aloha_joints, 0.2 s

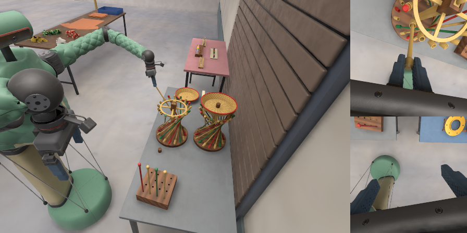R joints 19 116 2 117 123 -97 25, 496 -550 1447, 0 0 -100, 0 -100 0, 110. L joints 99 67 -100 117 -88 69 -135, 716 319 1141, 21 -23 -95, -10 -97 21, 15. Torso joints 783. Base. Camera 728 -871 1868, 10 75 -66, 99 -8 5
[1.735, 1.165, -1.748, 2.041, -1.539, 1.197, -2.351, 0.13, 0.333, 2.032, 0.034, 2.034, 2.140, -1.698, 0.431, 1.00, 0.783, 0.000, 0.000, 0.000]

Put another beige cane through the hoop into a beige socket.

[1.692, 1.111, -1.776, 1.986, -1.578, 1.137, -2.350, 0.07, 0.334, 2.034, 0.037, 2.032, 2.143, -1.701, 0.429, 1.00, 0.780, 0.000, 0.000, 0.000]
